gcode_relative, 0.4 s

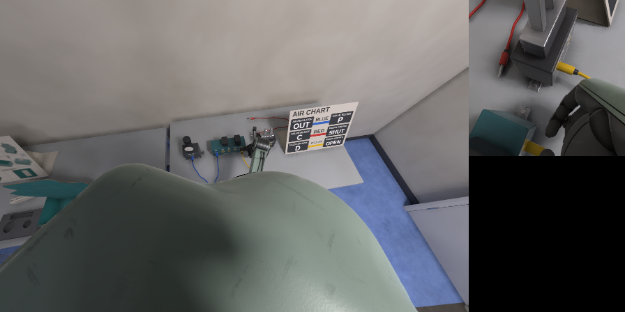R 504 249 918, -17 70 -69, 54 -52 -66, 9, tips 20 36 128, 24 73 130, 8 54 76, -13 51 68. Base. Camera 82 36 1800, 36 25 -90, 57 -82 0

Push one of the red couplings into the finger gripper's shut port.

G91 G1 X35.7 Y19.5 Z81.0 A-6.5 B-12.9 C13.1 S14.1
M100 (thumb) 1.6 1.2 -0.3
M100 (index) 0.0 1.8 0.7
M100 (middle) -1.0 -0.9 9.4
M100 (ring) 0.1 -1.1 7.6
